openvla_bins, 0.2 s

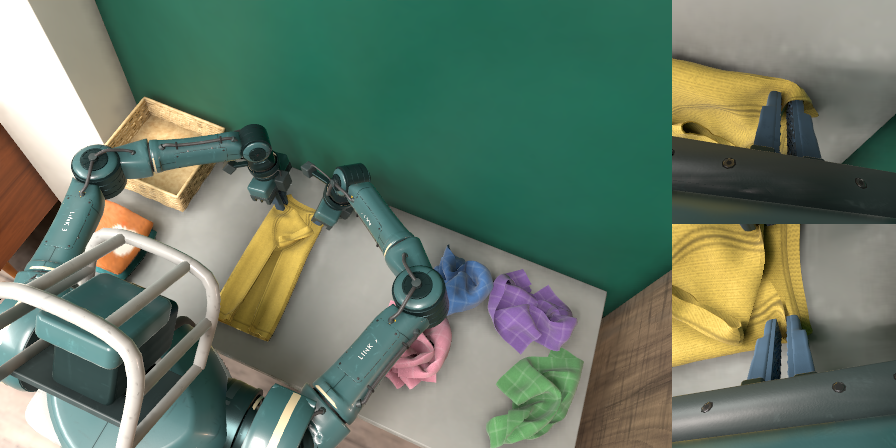R -38 -15 1277, -33 35 88, 38 -80 46, 8. L -128 -50 1292, 18 55 81, 39 -80 46, 8. Base. Camera 1911, 5 -48 -88

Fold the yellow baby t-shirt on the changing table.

127 129 127 128 129 127 12 127 129 127 128 129 128 11 128 128 128
